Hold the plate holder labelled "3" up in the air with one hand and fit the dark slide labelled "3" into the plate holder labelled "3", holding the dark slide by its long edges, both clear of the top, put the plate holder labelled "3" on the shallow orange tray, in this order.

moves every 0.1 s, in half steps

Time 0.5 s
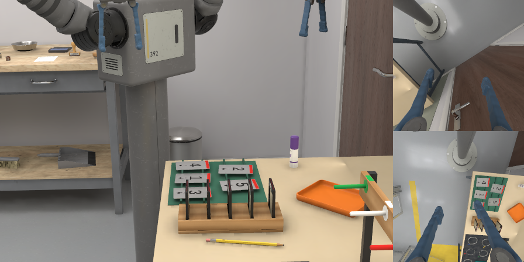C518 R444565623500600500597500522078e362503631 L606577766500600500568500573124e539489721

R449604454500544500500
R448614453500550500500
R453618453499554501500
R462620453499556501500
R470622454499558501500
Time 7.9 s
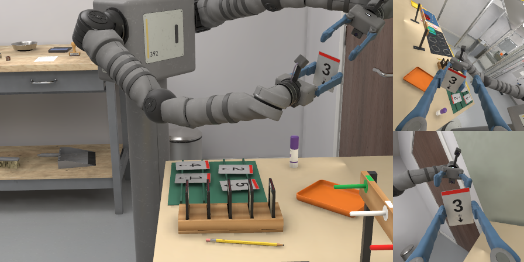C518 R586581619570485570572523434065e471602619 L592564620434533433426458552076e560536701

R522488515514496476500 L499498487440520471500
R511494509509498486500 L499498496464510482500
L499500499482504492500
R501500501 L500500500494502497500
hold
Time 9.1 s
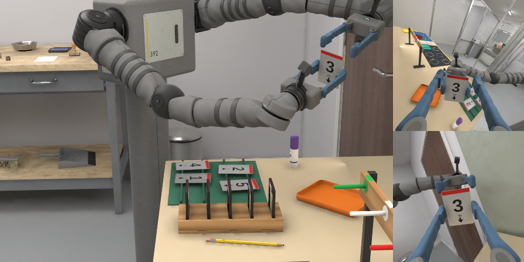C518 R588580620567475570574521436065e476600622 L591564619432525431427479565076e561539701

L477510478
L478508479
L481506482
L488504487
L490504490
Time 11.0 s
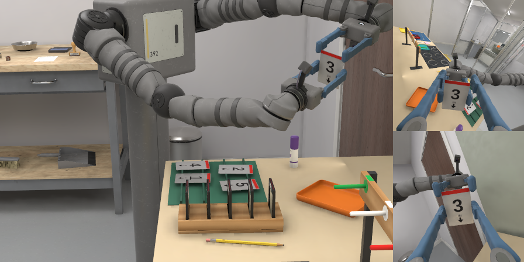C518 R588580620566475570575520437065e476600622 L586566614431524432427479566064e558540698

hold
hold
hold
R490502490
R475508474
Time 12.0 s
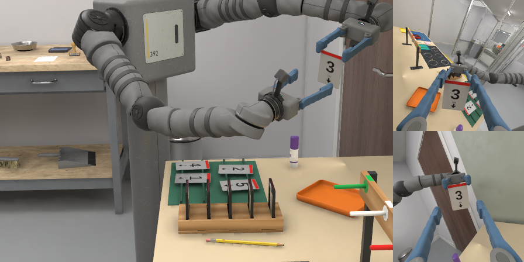C518 R571585605572482567570522432094e460608615 L586566613431524431427479565064e558540698

R388530421485516519500
R388530421485516519500
R388532421485516519500
R389532423485516519500e396504471
R388534424487516521500e399498477
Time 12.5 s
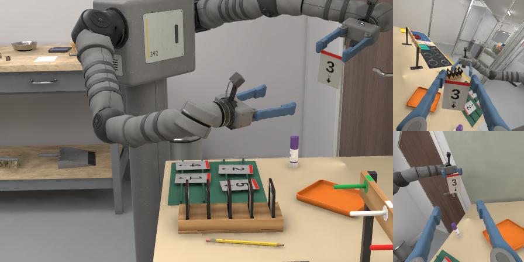C518 R545592587582501558556523420094e435613607 L586566614431524431427479565064e558540698

R388534424487516521500e400492478
R388536421485518522500e399486480
R388538421484518524500e400480484
R389540423482520525500
R389544423482520525500
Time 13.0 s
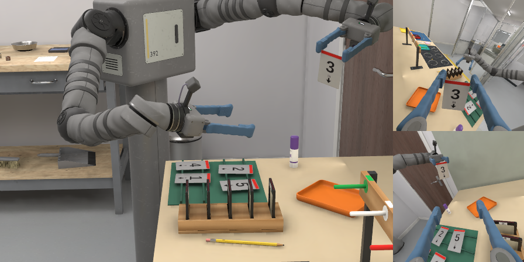C518 R520600570587522544540521411094e412610603 L586566614431524431427479565064e558540698

R391548424481522526500
R394554424479524530500
R398562426476528533500e413476507
R407566433475530535500e422482513
R424574445476530536500e432490518
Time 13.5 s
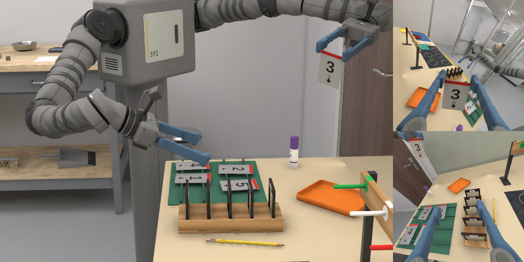C518 R496613553585548520517512402094e392604604 L586566614431524431427479565064e558540698

R446568460478528532500
R468556475481522526500
R483538488487516518500
hold
hold
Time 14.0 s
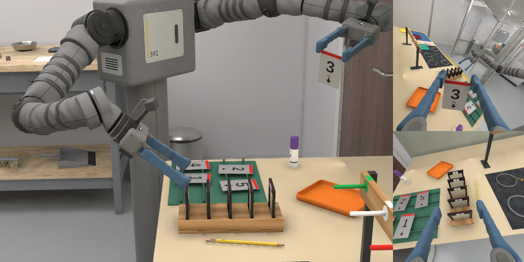C518 R489624547577564500500500400094e383603606 L586566614431524431427479565064e558540698

hold
hold
R500514500
R500530500
R500546500
R500554500
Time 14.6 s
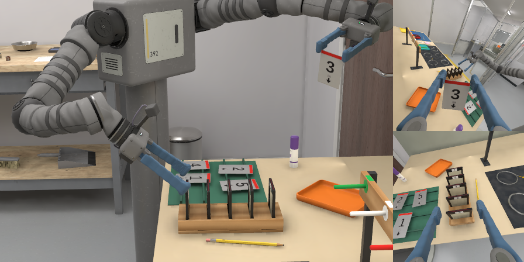C518 R489629547577564500499500400094e383605607 L586566614431524431427479565064e558540698

R500554500
R500548500499500501500
R500536500
R501524501
R500512500
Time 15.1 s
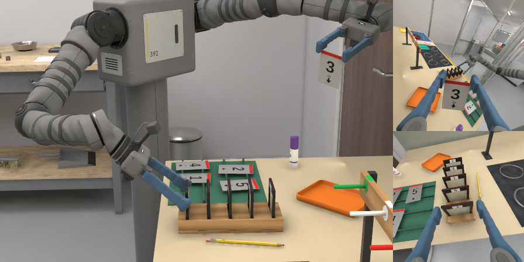C518 R489639547576564500500500400094e384608609 L586566614431524431427479565064e558540698

hold
hold
R500500500500500500466
hold
hold
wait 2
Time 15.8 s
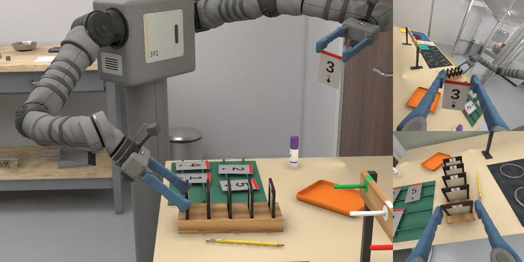C518 R489639547576564500500500400075e384609610 L586566614431524431427479565064e558540698

hold
hold
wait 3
R500476500e502496496
R500448500e499484490
R499408501e492466480 L499500499499500499500
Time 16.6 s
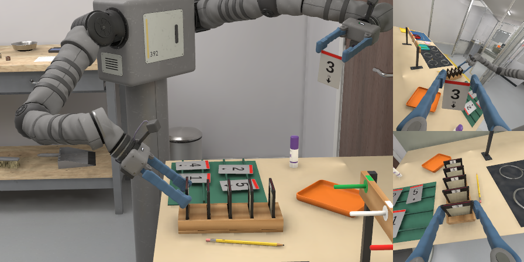C518 R489636547576564499499500400074e384608609 L586566613431524431427479565064e558540698

R497384508501498499500e488454476 L497502497500500497500
R503378533503492497500e489454477 Le496508496
R518390560504484496500 L497502497500502497500e497512494
R547418582506478495500 L499504496
R576446590509474495500 L497504494499502496500
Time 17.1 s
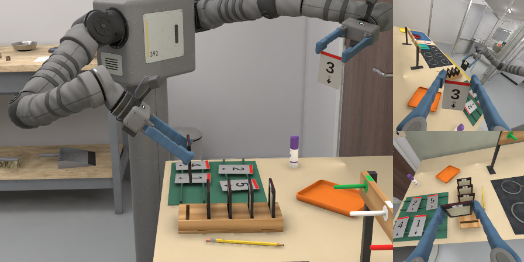C518 R492611556577563506507501400074e383599604 L586567613431526432427481566064e558542698

R599468591510474493500 L499504496
R610480589509474492500e585524483 L497504497
R613490586507476493500e592528487 L499504499499500499500
R616496583507478493500e596528492 L497504497500500497500
R616500580506480495500e599522495 L499504499
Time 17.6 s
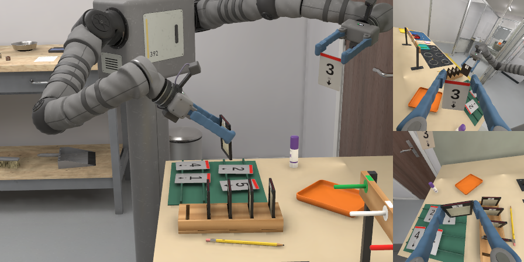C518 R516607576577559525526507404074e401603600 L585567612431526432427483567064e557542697

R618502579506480495500e603520499 L499504499500500497500
R618504576504480493500e605516503 L500506500
R619506575504480493500e609512508 L500506500499502499500
R619506575506480495500e610508512 L500506500
R619506575506480495500e611502516 L500506500500502497500
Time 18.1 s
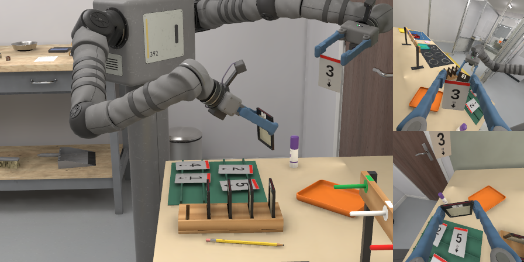C518 R542608594574554541542510410074e426606601 L585569612431527433428484567064e558543697

R619506575506480495500e613496521
R618506573506480495500e615490526 L497504500
R618504573506480495500 L500504500
R618500573506478495500 L500506500499500499500
R618494573507474493500
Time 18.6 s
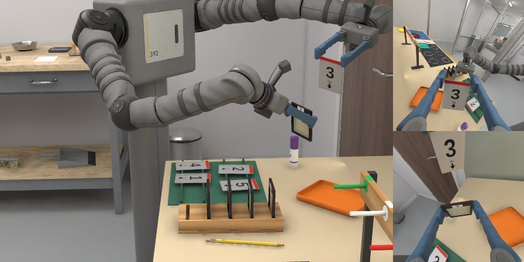C518 R569609611567549556558513419074e453602607 L585570612431528433428485567064e557543697

R614488572509472492500 L500506500
R593482561507474493500 L501504501
R565480546504478493500
R535482525503486494500
R517490512
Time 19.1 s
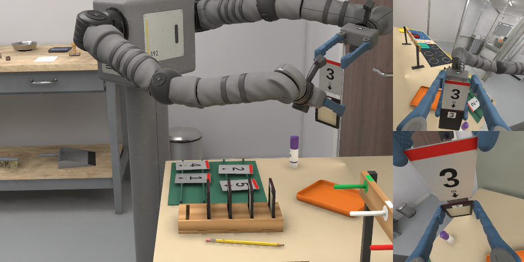C518 R588606623557542570573514433074e477587616 L585571612432528433428485568064e557543697

hold
hold
hold
hold
L500506503
L500510503
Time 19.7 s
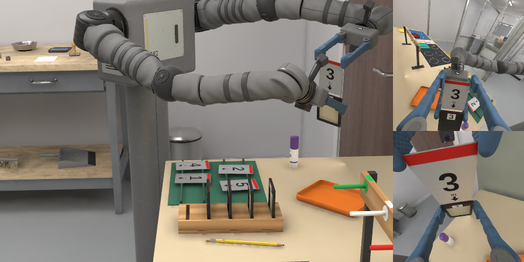C518 R589605624557541571573513433074e478586616 L585571612432528433428486568064e557543697

L500510503
L501508501
L501508501
L501508501
L500508503
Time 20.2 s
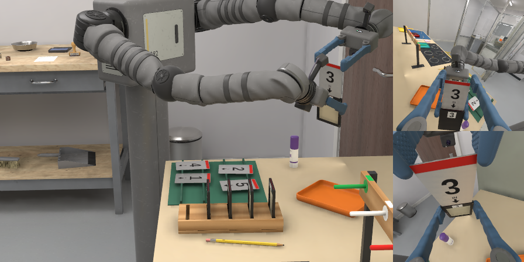C518 R589605624557541571573513433074e478586616 L585573613432528433428485568064e557544697

L500506503
L500504503
hold
hold
hold
L501508501499500499500
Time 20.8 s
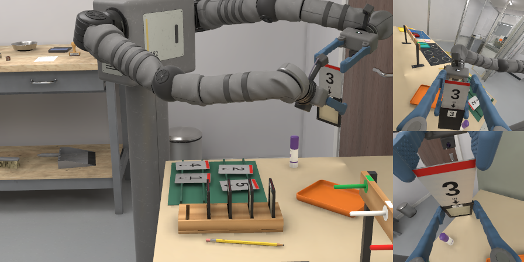C518 R589605624557541571573513433074e478586616 L585574613432528433428486568064e557544697

L503516506
L504530510
L504538513
L505548514
L504552516
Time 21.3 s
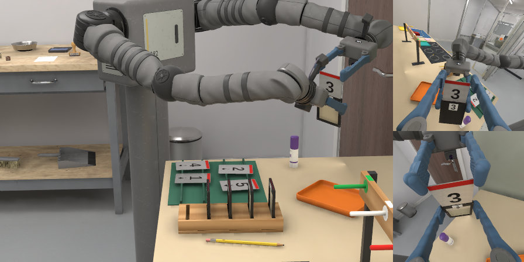C518 R589605624557541571573513433074e478586616 L586582615432528433428486568064e557546696

L504554516
L504552516
L505550514
L505546514
L504536510
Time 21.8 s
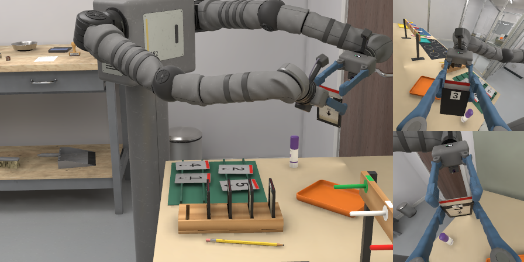C518 R589606624557542571573513433074e478586616 L587592619432528432428486568064e558551696

L501528507
L501518504
L501512504
hold
L501506501
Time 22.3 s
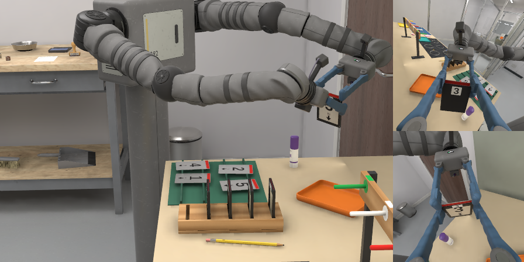C518 R589606624557542571573513433074e478586616 L587595619432528432428486568064e559553697

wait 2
L500502500500500500526
L501498501
L510488510
L522474521
L540452534
R497504494497500500500 L550436538
